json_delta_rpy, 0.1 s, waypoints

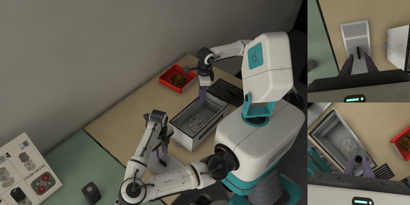R 390 -52 155, 1 0 -100, 78 -62 1, 27. L 306 285 70, 0 -1 -100, 12 -99 1, 42. Base. Camera -262 704 1147, 57 -40 -72, -62 -78 -5

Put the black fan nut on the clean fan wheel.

{"right": {"position": {"x": -32.0, "y": 38.1, "z": -17.7}, "rotation": {"roll": 0.5, "pitch": 0.3, "yaw": 8.2}, "grip": 0.00}, "left": {"position": {"x": 0.0, "y": 0.0, "z": 0.1}}, "base": {"forward": -0.1, "left": 0.0, "turn_left": 0.0}}
